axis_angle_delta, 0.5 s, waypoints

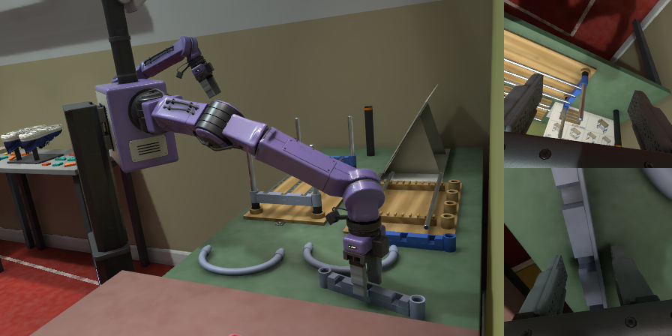R 342 -760 25, 0 0 -100, 93 37 0, 50. L 424 276 371, 32 -22 -92, 56 83 0, 94. Base. Camera -173 -1439 543, 37 89 -27, 90 -42 -12

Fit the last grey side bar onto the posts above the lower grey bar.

right position: 0.0 0.0 -1.9
left position: 0.0 0.0 0.0
base: 0.0 0.0 0.0
